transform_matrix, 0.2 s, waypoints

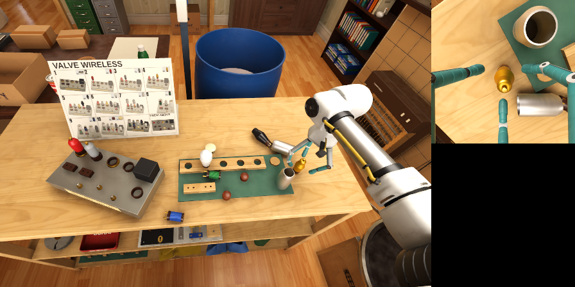R 347 -786 65, 0 0 -100, 100 10 0, 67, tips 0 -40 199, 34 20 200, -35 20 200. Base. Camera 185 -302 674, 50 -33 -80, -50 -87 4
matrix: -0.100 0.995 0.000 0.347 0.995 0.100 -0.004 -0.786 -0.004 0.000 -1.000 0.065; gripper: 0.067; thumb: 0.000 -0.040 0.199; index: 0.034 0.020 0.200; middle: -0.035 0.020 0.200
base: 0.000 0.000 0.000

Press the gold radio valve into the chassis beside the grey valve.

matrix: -0.097 0.995 0.004 0.349 0.995 0.097 -0.007 -0.787 -0.007 0.003 -1.000 0.063; gripper: 0.046; thumb: 0.000 -0.028 0.199; index: 0.024 0.014 0.200; middle: -0.025 0.014 0.200
